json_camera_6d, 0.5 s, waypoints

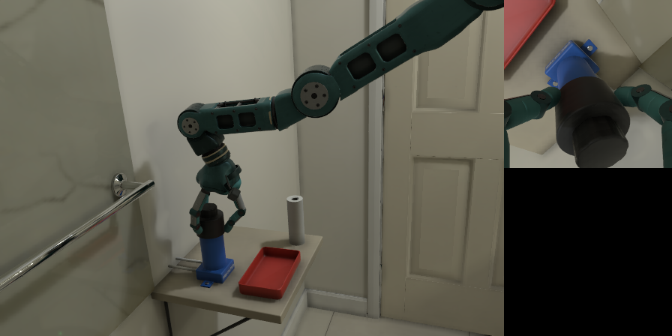R -95 126 1084, -20 91 36, -97 -22 3, 61, tips 0 -39 152, 33 19 152, -33 19 152. Base. Camera 618, -8 -94 -34
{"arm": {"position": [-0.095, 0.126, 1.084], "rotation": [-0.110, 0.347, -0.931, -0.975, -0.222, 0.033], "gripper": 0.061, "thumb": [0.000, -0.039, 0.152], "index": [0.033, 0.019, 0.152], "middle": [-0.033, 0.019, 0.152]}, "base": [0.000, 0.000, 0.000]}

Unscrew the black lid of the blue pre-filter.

{"arm": {"position": [-0.098, 0.124, 1.084], "rotation": [0.833, 0.129, -0.539, -0.548, 0.054, -0.835], "gripper": 0.046, "thumb": [0.000, -0.009, 0.140], "index": [-0.003, -0.002, 0.132], "middle": [0.003, -0.002, 0.133]}, "base": [0.000, 0.000, 0.000]}
